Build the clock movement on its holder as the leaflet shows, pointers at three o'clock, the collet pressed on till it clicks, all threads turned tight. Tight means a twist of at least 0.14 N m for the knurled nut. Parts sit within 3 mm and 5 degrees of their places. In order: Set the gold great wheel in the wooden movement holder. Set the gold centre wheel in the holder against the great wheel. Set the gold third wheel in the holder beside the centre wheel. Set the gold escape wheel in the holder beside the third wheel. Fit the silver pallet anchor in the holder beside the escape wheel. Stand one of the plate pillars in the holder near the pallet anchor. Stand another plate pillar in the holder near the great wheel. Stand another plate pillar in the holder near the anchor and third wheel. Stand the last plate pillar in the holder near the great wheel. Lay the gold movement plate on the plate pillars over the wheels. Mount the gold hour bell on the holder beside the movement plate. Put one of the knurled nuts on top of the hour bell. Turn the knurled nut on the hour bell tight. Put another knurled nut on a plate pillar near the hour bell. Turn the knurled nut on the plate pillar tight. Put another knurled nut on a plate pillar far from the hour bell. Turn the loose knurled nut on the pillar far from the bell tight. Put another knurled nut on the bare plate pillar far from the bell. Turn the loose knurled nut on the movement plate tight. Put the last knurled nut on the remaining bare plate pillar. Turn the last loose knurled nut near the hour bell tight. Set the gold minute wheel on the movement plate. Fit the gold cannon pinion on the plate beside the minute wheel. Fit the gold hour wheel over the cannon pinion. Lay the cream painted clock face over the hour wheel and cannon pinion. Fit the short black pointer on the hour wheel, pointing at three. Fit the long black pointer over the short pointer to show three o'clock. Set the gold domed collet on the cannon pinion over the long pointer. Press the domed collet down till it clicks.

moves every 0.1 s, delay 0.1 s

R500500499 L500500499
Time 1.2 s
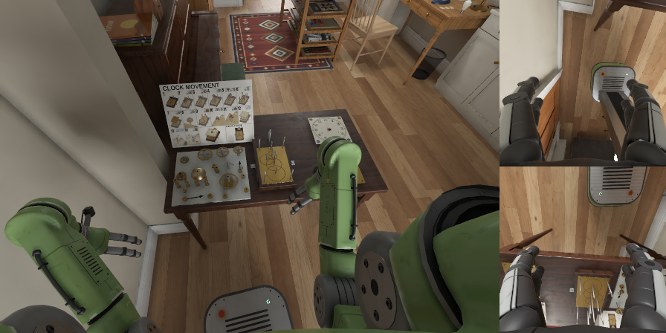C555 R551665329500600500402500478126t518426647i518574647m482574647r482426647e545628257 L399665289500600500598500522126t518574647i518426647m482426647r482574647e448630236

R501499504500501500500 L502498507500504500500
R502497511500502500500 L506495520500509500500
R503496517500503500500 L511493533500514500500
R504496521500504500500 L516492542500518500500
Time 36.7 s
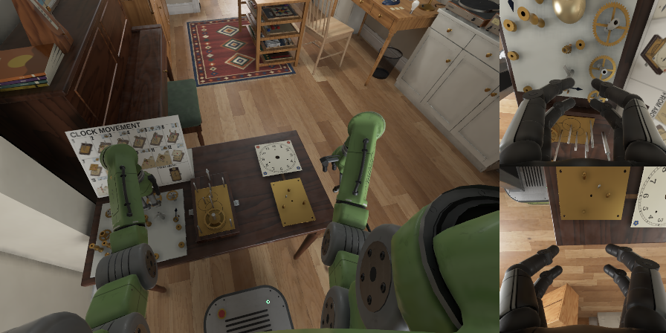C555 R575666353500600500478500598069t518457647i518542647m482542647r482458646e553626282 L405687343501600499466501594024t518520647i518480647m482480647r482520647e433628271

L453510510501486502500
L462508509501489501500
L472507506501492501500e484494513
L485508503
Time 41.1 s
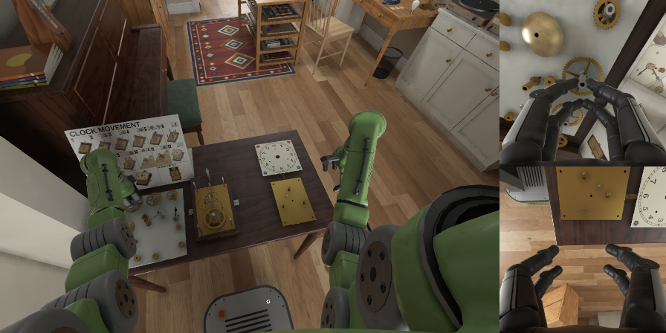C555 R575665352500600500478500598069t518457647i518542647m482542647r482458646e553625282 L383700348500600500445500583007t518510647i518488647m482496646r482506646e421623282

L501478499
L500474498
L508475498
L524480498
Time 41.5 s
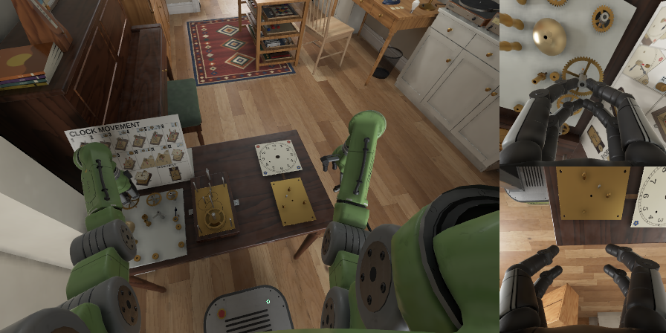C555 R575665352500600500478500598069t518457647i518542647m482542647r482458646e553625282 L383691348500600501445500583006t518510647i518488647m482496646r482506646e421623281

L539481497
L546477497
L550476497
L553479496
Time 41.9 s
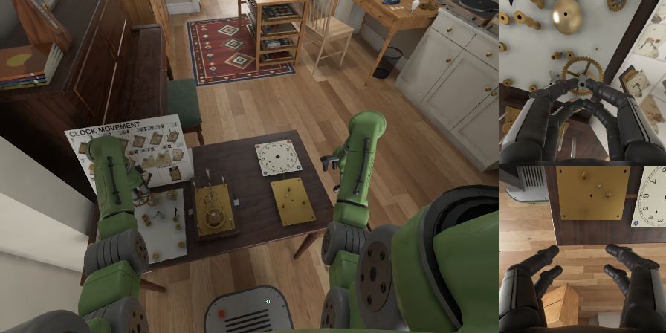C555 R575665352500600500478500598069t518457647i518542647m482542647r482458646e553625282 L400682348499600501445499583006t518510647i518488647m482496646r482506646e429624277

L554482496
L553482496
L553482496
L554482496
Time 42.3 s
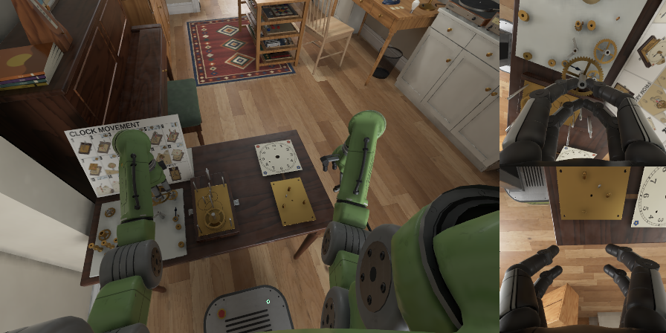C555 R575665353500600500478500598069t518457647i518542647m482542647r482458646e553625282 L422674346499600501445499583006t518510647i518488647m482496646r482506646e439624272

L554482496
L554482496
L554483496
L553483496
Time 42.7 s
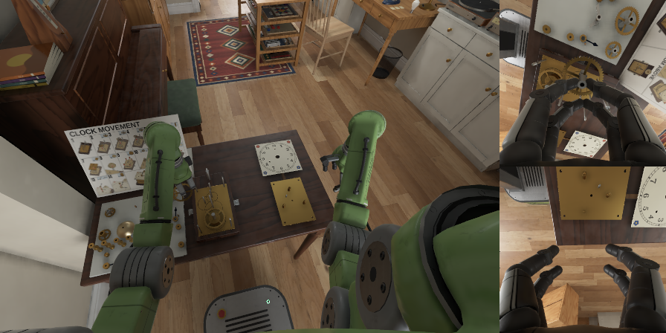C555 R574665353500600500478500598069t518457647i518542647m482542647r482458646e553625282 L445666345499600501445499583006t518510647i518488647m482496646r482506646e446621269

L548484497e515491503
L539488497e512494505
L525496498
L511507498
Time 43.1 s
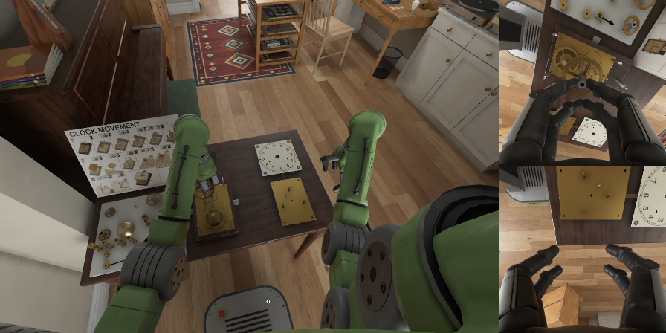C555 R574665353500600500478500598069t518457647i518542647m482542647r482458646e552625282 L464661344500600500445499584006t518510647i518488647m482496646r482506646e453617270

L502510499
L499505499
hold
hold
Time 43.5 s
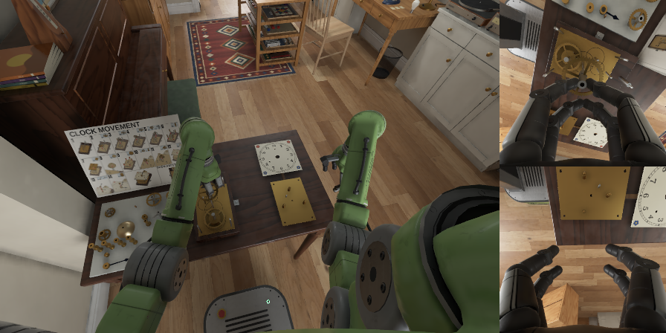C555 R574665353500600500478500598069t518457647i518542647m482542647r482458646e553625282 L466664344500600500445500583006t518510647i518488647m482496646r482506646e454618270

hold
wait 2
L498499498
hold
hold
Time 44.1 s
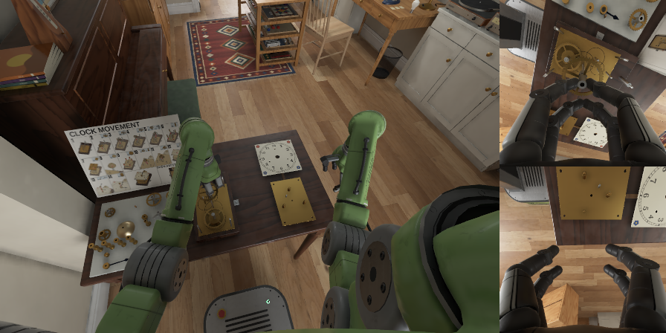C555 R574665353500600500478500598069t518457647i518542647m482542647r482458646e553625282 L465664344500600500445500583006t518510647i518488647m482496646r482506646e453618269

hold
L499499500
L499499501499501499500
L500501501
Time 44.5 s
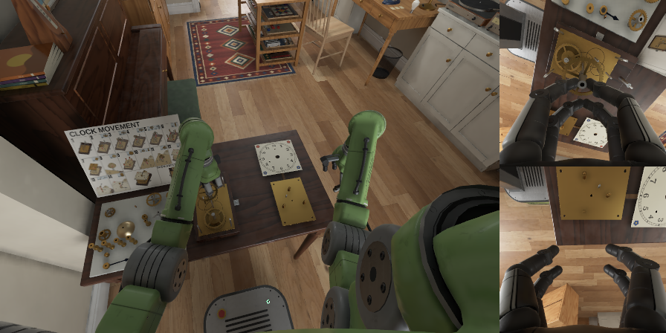C555 R574665353500600500478500598069t518457647i518542647m482542647r482458646e553625282 L465664344500600500445500583006t518510647i518488647m482496646r482506646e453618269

L500502500
L500502499
L499502498
L499503498
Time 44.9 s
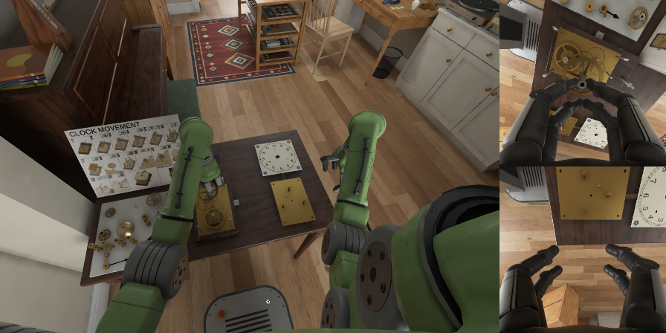C555 R574665353500600500478500598069t518457647i518542647m482542647r482458646e553625282 L465665345501600499446501584006t518510647i518488647m482496646r482506646e453618270

L499503498
hold
hold
hold
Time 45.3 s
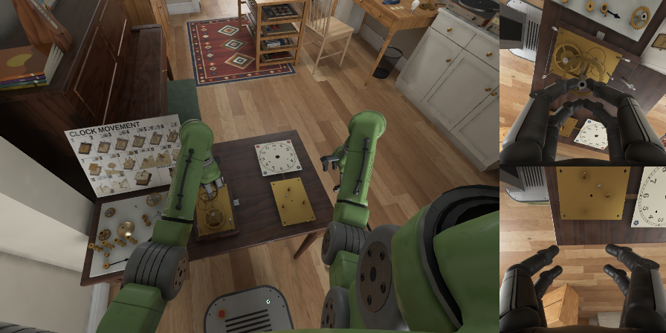C555 R574665353500600500478500598069t518457647i518542647m482542647r482458646e553625282 L465666344501600499446501584006t518510647i518488647m482496646r482506646e453619270

L500502499
L500505499
L499510499
L499514499
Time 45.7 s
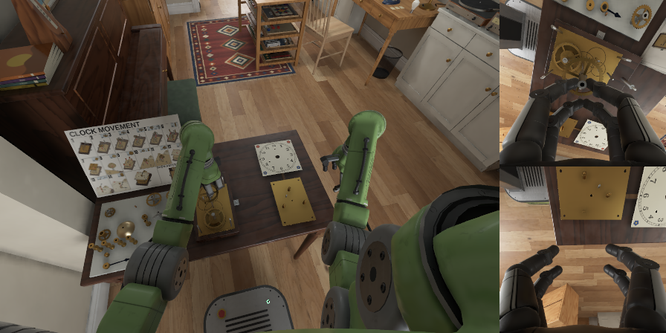C555 R574665353500600500478500598069t518457647i518542647m482542647r482458646e553625282 L465668345501600499446501584006t518510647i518488647m482496646r482506646e453620270

L499515499
L500516498
L499516498
L499516498
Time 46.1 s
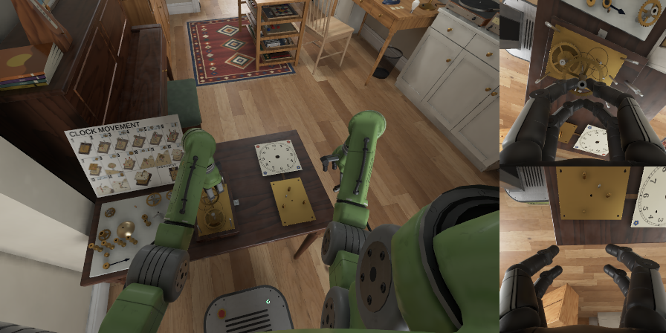C555 R574665353500600500478500598069t518457647i518542647m482542647r482458646e553625282 L465675344501600499446501584006t518510647i518488647m482496646r482506646e453623269

L499516498
L500516498
L499516498
L499516498
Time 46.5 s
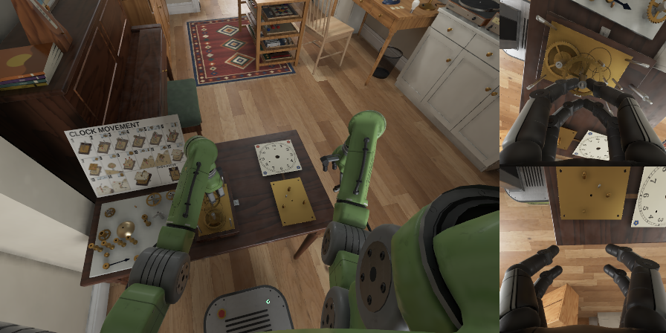C555 R574665353500600500478500598069t518457647i518542647m482542647r482458646e553625282 L465682344501600499446501584006t518510647i518488647m482496646r482506646e453625269

L499516498
L499516498
L499516498
L499516498
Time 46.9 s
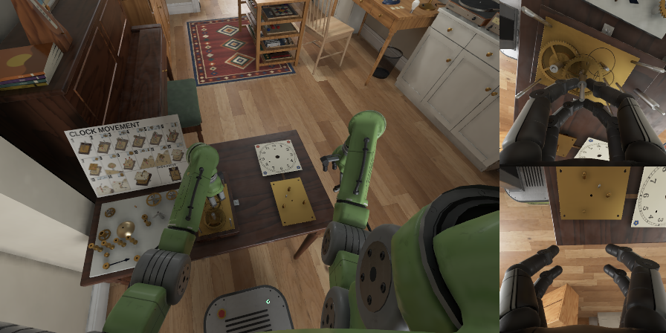C555 R574665353500600500478500598069t518457647i518542647m482542647r482458646e553625282 L465690344501600499446501584006t518510647i518488647m482496646r482506646e453628268

L499511498
L499506498
hold
hold
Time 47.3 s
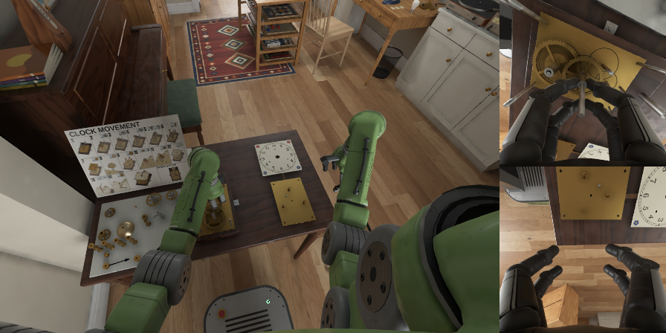C555 R574665353500600500478500598069t518457647i518542647m482542647r482458646e553625282 L465694344501600499446501584006t518510647i518488647m482496646r482506646e453629268

hold
Lt500493497i500511496m500509496r500491496
Lt500499500i500501500m500501500r500499500
Lt500501500i500499500m500499500r500501500
L499496499t500501500i500498500m500499500r500501500
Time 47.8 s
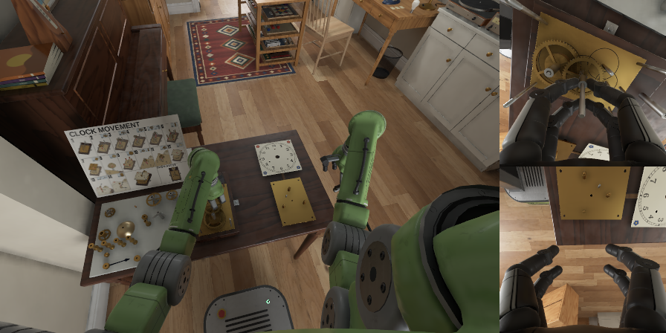C555 R574665353500600500478500598069t518457647i518542647m482542647r482458646e552625282 L465694344501600499446501584009t518512647i518487647m482495646r482508646e453629268

L500486499t500501499i500498499m500498499r500502499
L500473499t500502499i500498499m500498499r500502499
L500464499t500508500i500492500m500488500r500510500
L499460499t500507500i500494500m500488501r500510501
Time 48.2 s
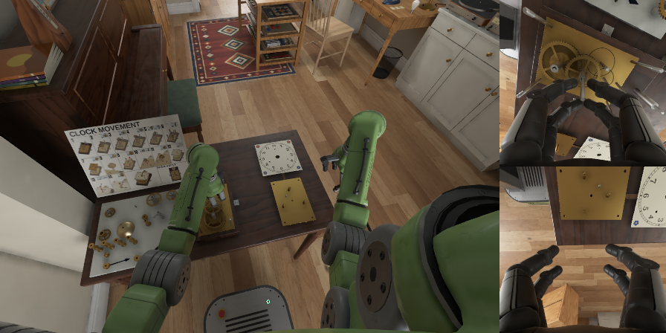C555 R574665353500600500478500598069t518457647i518542647m482542647r482458646e553625282 L465686344501600500446501584014t518514646i518484646m482492646r482510646e453628268

L499460499i500497500m500490501r500508501
L497465500500499500500
L485482502500494500500r500502500
L470500504500488501500m500499500
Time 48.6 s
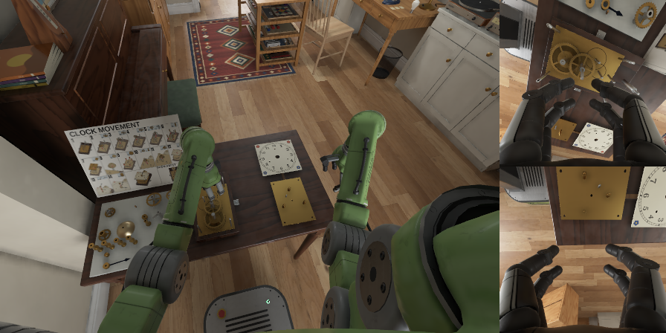C555 R574665353500600500478500598069t518457647i518542647m482542647r482458646e552625282 L464671345501600501444500583024t518520647i518480646m482481647r482519647e453622269

L459509506500484501500
L453510508500482500500
L450513508500482500500
L451515507500482500500
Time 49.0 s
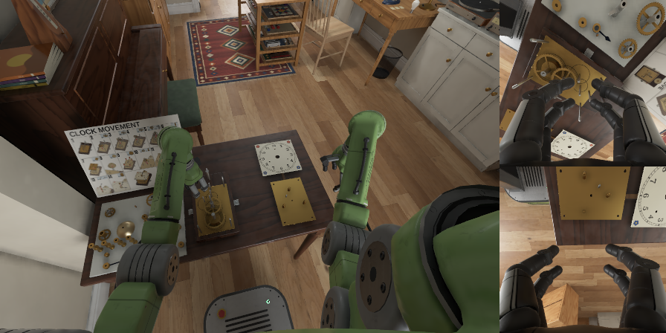C555 R574665353500600500478500598069t518457647i518542647m482542647r482458646e553625282 L446675348501600500426501567024t518520647i518480646m482480647r482520646e448622271

L452516506500481501500
L452517506501481501500
L451517506501482501500
L451517506501482501500
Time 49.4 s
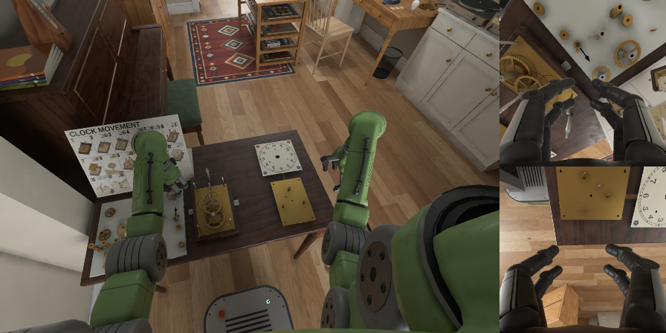C555 R575665353500600500478500598069t518457647i518542647m482542647r482458646e553625282 L425682351501600499410501544024t518520647i518480646m482480647r482520646e441622275

L451517507501482501500
L453516506501482501500
L461513505501485501500
L472510503501489501500
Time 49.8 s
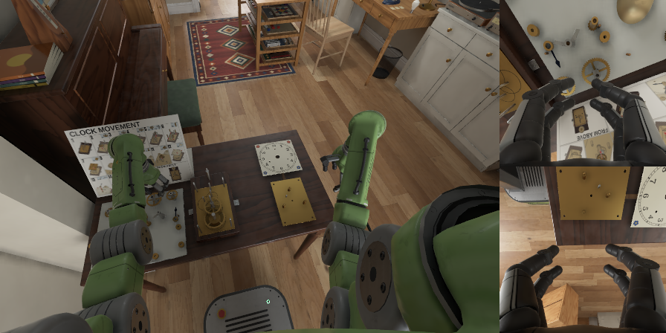C555 R575665353500600500478500598069t518457647i518542647m482542647r482458646e553625282 L405690354501600499402501519024t518520647i518480646m482480647r482520646e432621281

L485509501
L496510499
L500506499
hold
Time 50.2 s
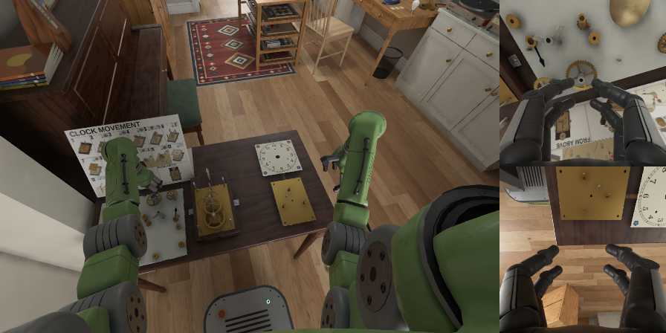C555 R575665352500600500478500598069t518457647i518542647m482542647r482458646e553625282 L400695354500600500401500512024t518520647i518480646m482480647r482520646e428620284

hold
L501500499
hold
hold
hold
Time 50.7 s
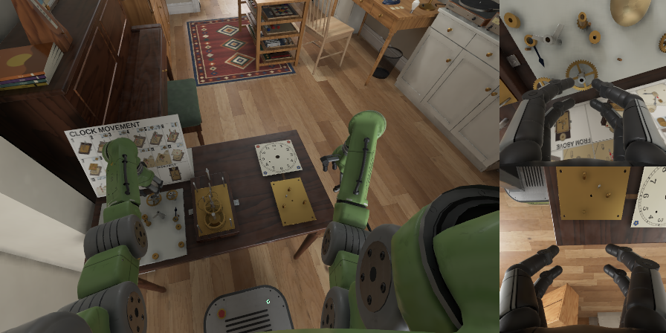C555 R575665352500600500478500598069t518457647i518542647m482542647r482458646e553625282 L400695355500600500401500512024t518520647i518480646m482480647r482520646e428620284

L501499499
hold
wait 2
L501505500
L501511501
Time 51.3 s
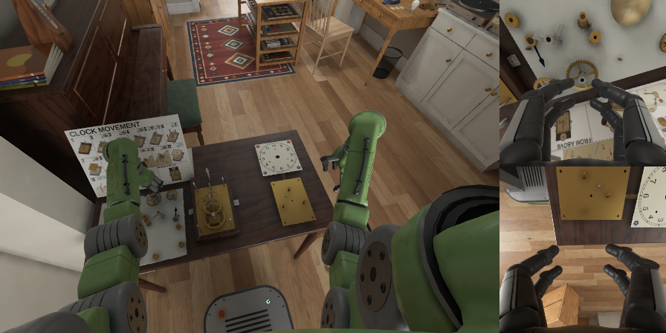C555 R575665352500600500478500598069t518457647i518542647m482542647r482458646e553625282 L400695355500600500401500512024t518520647i518480646m482480647r482520646e428621284

L501513500
L500511499
L500506499
hold
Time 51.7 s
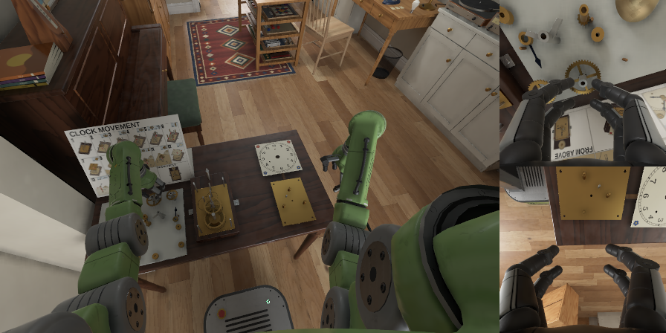C555 R575665352500600500478500598069t518457647i518542647m482542647r482458646e553625282 L400700355500600500401500513024t518520647i518480646m482480647r482520646e428621285

hold
hold
L501500498
hold
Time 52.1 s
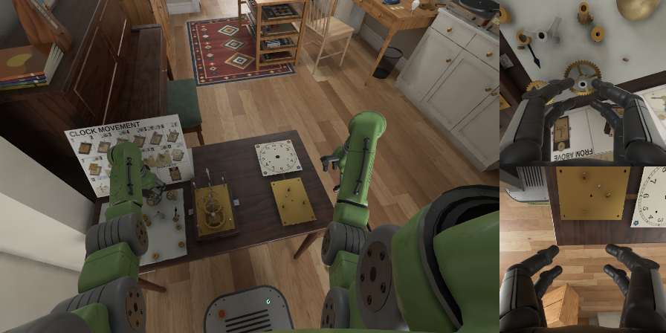C555 R575665352500600500478500598069t518457647i518542647m482542647r482458646e553625282 L400700355500600500401500512024t518520647i518480646m482480647r482520646e428621285

L500499498
hold
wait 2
Lt500495500i500505500m500505500r500495500
hold
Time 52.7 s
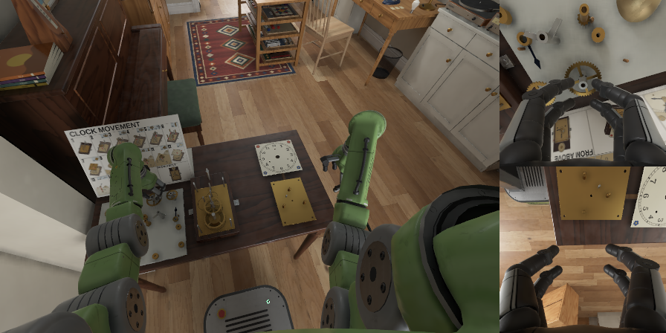C555 R575665352500600500478500598069t518457647i518542647m482542647r482458646e553625282 L400700355500600500401500512024t518520647i518480646m482480647r482520646e428621285

Lt500495500i500505500m500505500r500495500
Lt500495500i500505500m500505500r500495500
Lt500495500i500505500m500505500r500495500
Lt500495500i500505500m500505500r500495500
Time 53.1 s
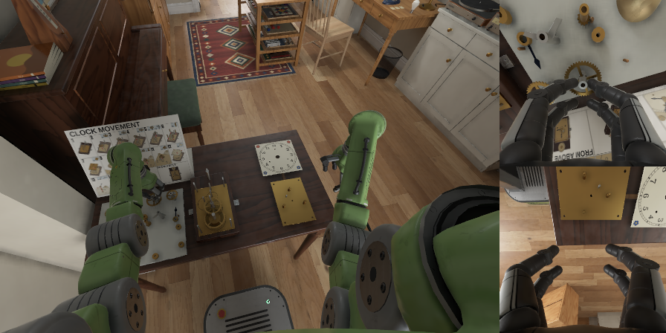C555 R575665352500600500478500598069t518457647i518542647m482542647r482458646e553625282 L400700355500600500401500512011t518513647i518486647m482487647r482513647e428621285

Lt501500500i500500499m500505500r500495500
Lm500505500r500495500
Lm500506500r500495500
Lt500496498i500504499m500503498r500497498
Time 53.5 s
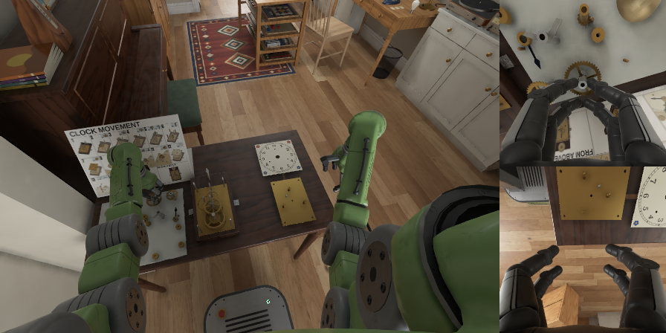C555 R575665352500600500478500598069t518457647i518542647m482542647r482458646e553625282 L400700355500600500401500512011t519513647i518486646m482492647r482508647e428621285

Lt499491496i500512496m500510494r500491495
Lt499486494i500518492m500516490r500484491
L500494499t500486494i500520491m500518491r500483491
L500485499m500517491e501500499
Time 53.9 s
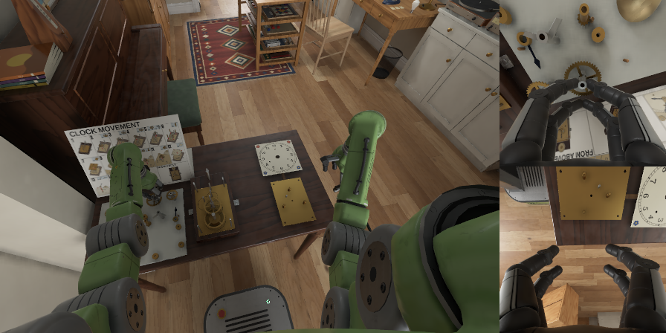C555 R575665352500600500478500598069t518457647i518542647m482542647r482458646e553625282 L400700355500600500401500513007t518510646i518488646m482495645r482506645e428621284

L500478499e501499498
L501475499e500497499
L507474499500498500500
L519477498500494500500
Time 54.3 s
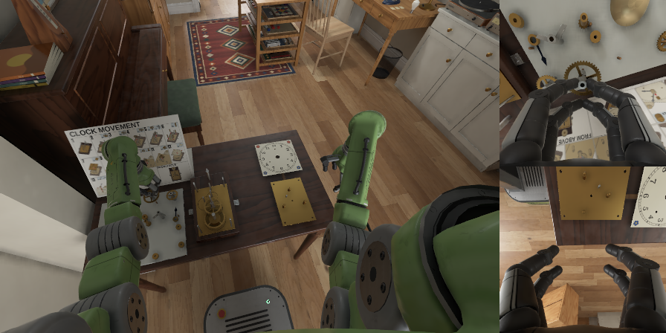C555 R575665352500600500478500598069t518457647i518542647m482542647r482458646e553625282 L401691355500600501401499512007t519510646i518488646m482495645r482506645e429621283

L530480497499491499500
L538481496499489499500
L543482496500487500500
L546487496500486500500
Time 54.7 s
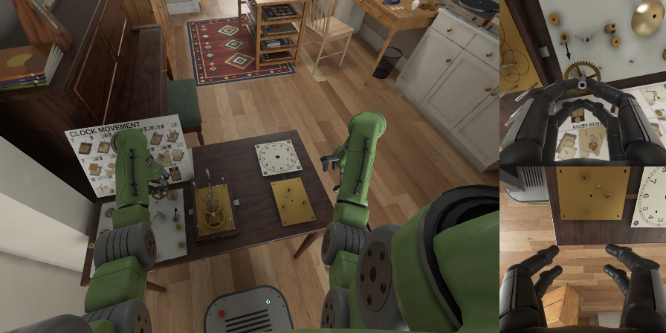C555 R575665352500600500478500598069t518457647i518542647m482542647r482458646e553625282 L414683354500600501400500498007t519510646i518488646m482495645r482506645e434621280

L547490496499486499500
L547491495499486499500
L546490496499486499500
L545490496500486499500
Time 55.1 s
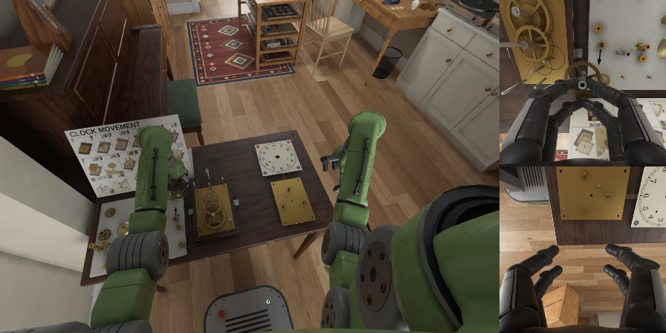C555 R575665353500600500478500598069t518457647i518542647m482542647r482458646e553625282 L434678353499600500403499477007t519510646i518488646m482495645r482506645e442620276

L541491496500487499500
L533493495499490499500
L521498497499494499500
L508508498
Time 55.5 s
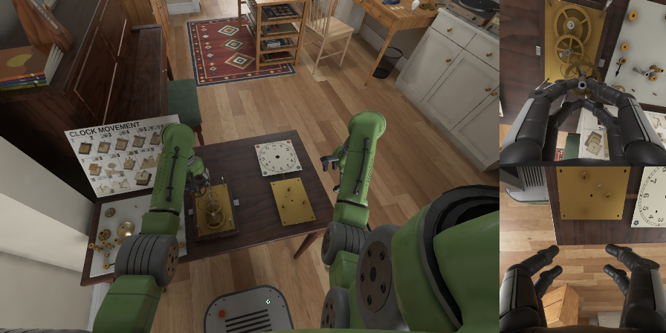C555 R574665353500600500478500598069t518457647i518542647m482542647r482458646e552625282 L450675352499600500408500461007t519510646i518488646m482495645r482506645e448618274

L501510499
L499505499
L499500499
hold
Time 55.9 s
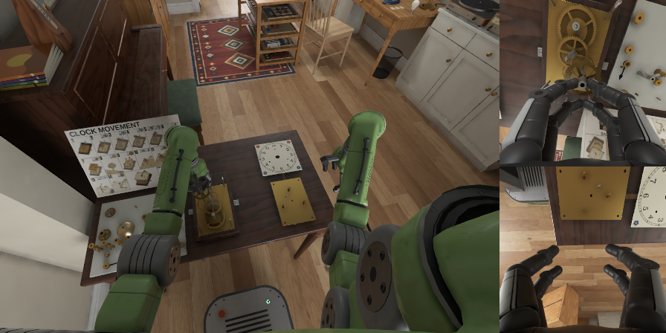C555 R575665353500600500478500598069t518457647i518542647m482542647r482458646e553625282 L451678351500600499408500460007t519510646i518488646m482495645r482506645e449618274

hold
hold
L499501499501500500500
hold
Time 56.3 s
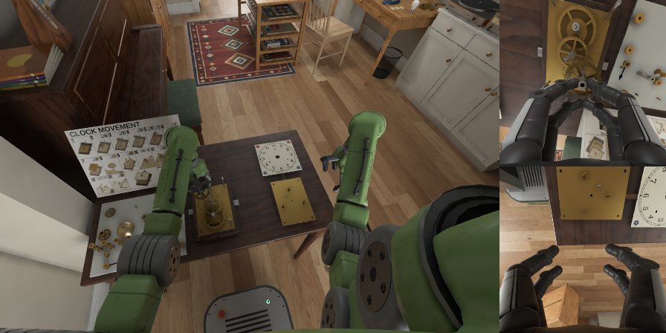C555 R574665353500600500478500598069t518457647i518542647m482542647r482458646e553625282 L451678352500600500408500460007t519510646i518488646m482495645r482506645e449619274

L499502499
hold
L499502499t500488495i499520491
L499502499
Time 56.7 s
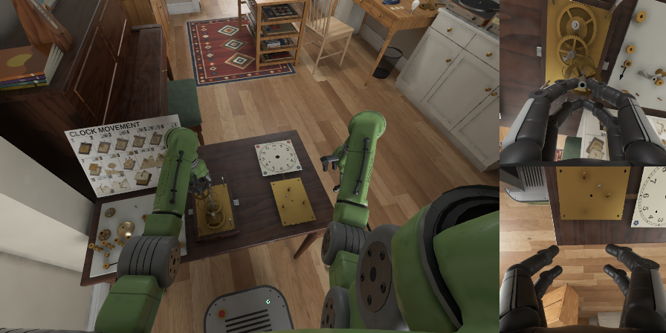C555 R575665353500600500478500598069t518457647i518542647m482542647r482458646e553625282 L451679352500600500408500460007t519510646i518488646m482495645r482506645e449619274

L500503498
L500502498
L500501499t500487494i499519491
hold
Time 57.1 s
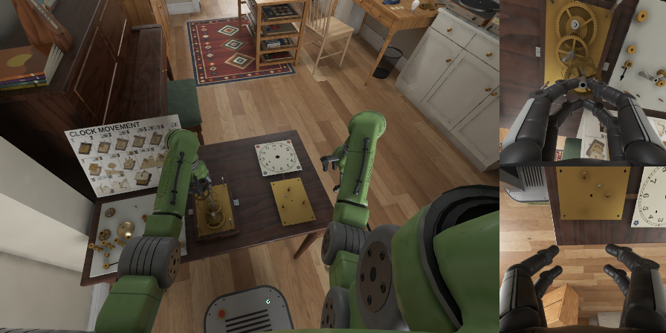C555 R574665353500600500478500598069t518457647i518542647m482542647r482458646e553625282 L451680351500600500408500460007t519511646i518489646m482495645r482506645e449620274

hold
Li499519491
Li499519491
L499502498i499519491
L499505498i499519491
L499510499i499519491
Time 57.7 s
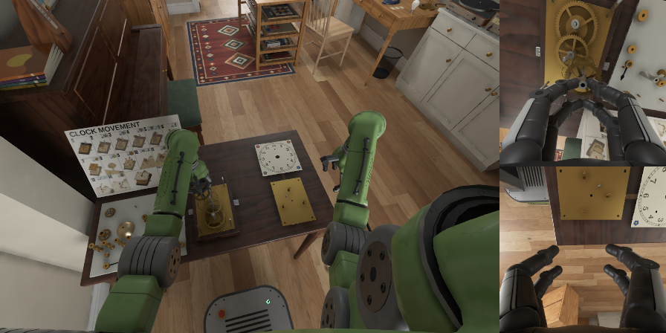C555 R574665353500600500478500598069t518457647i518542647m482542647r482458646e553625282 L451681352500600500408500460007t519511646i518489646m482495645r482506645e449620274

L500514499i499519491
L500517499i498519491
L500517499501500500500i498519491
L499516499i498519491
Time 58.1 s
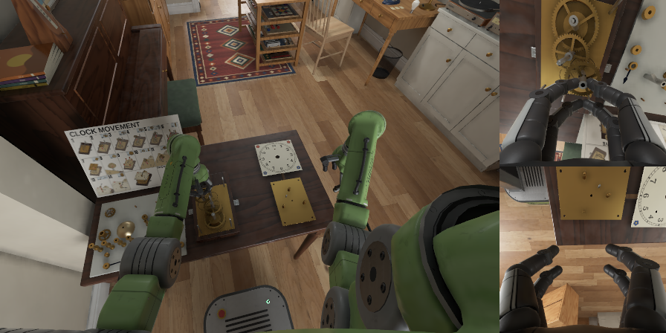C555 R574665353500600500478500598069t518457647i518542647m482542647r482458646e553625282 L451687352500600500408500460007t519511646i518489646m482495645r482506645e449622274

L500516498i498519491
L500511498i498519491
L500506499i498519491
Li498519491
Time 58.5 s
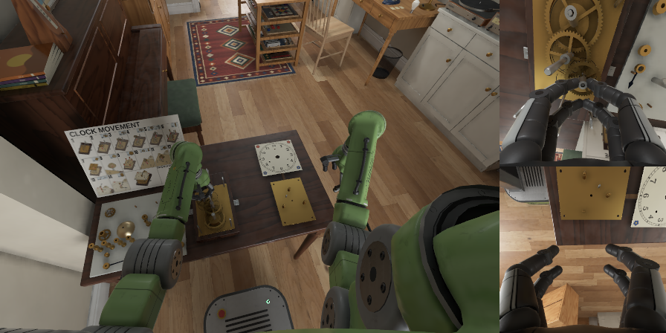C555 R575665353500600500478500598069t518457647i518542647m482542647r482458646e553625282 L451693351500600501408500460007t519511646i518489646m482495645r482506645e449624274

Li498519491
Li498519491
Li498519491
Lt500490496i499514494m500512494r500487494
Lt500497499i500505498m500504498r500496498
L499499499t500501500i500499500m500499500r500501500
Lt500501500i500499500m500499500r500501500
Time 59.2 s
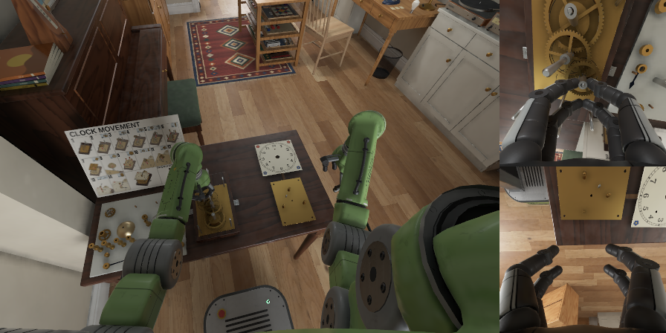C555 R574665353500600500478500598069t518457647i518542647m482542647r482458646e553625282 L451694352500600501408500460008t519512647i518488646m482494645r482506645e449624274

L499498499t500502500i500499500m500499500r500502500
L500491499t500502500i500498500m500498500r500502500
L500482499t500505500i500494500m500493500r500507500
L500477499t500506500i500493500m500489501r500510501
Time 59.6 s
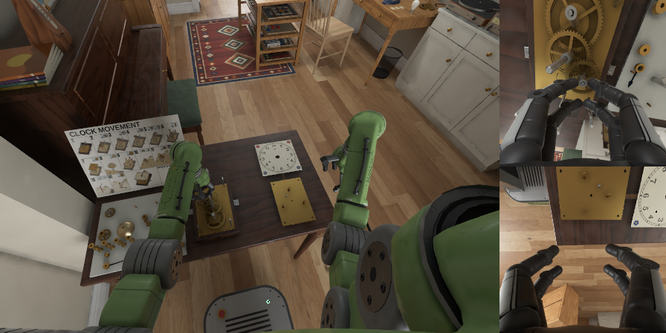C555 R575665353500600500478500598069t518457647i518542647m482542647r482458646e553625282 L451691352500600501408500460013t519514647i518485646m482492646r482509646e449624274

L497477499500501500500i500495500m500490501r500509501
L484482503499507500500i500498501m500493501r500506501
L469488507499514500500
L458494509499519500500
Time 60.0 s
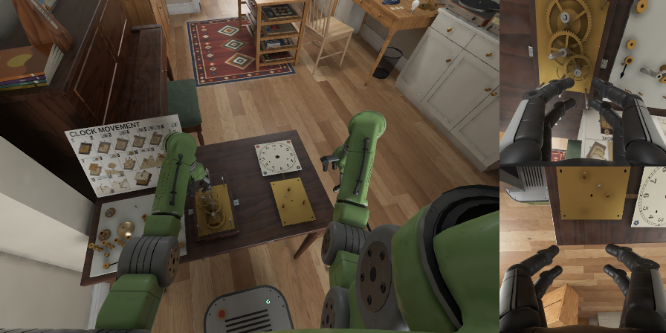C555 R574665353500600500478500598069t518457647i518542647m482542647r482458646e552625282 L446683353500600501406500467024t519520647i518479647m482481647r482519647e448621275

L453500510500521500500r500501500
L453511510500521500500
L456521509500520500500
L465522506501516501500
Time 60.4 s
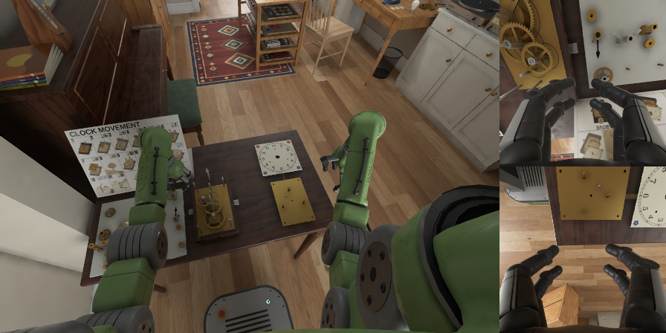C555 R575665353500600500478500598069t518457647i518542647m482542647r482458646e553625282 L427686357501600499400501497024t519520647i518480647m482480647r482520647e441620280

L474518504501511501500
L486514502501506501500
L496512500
hold
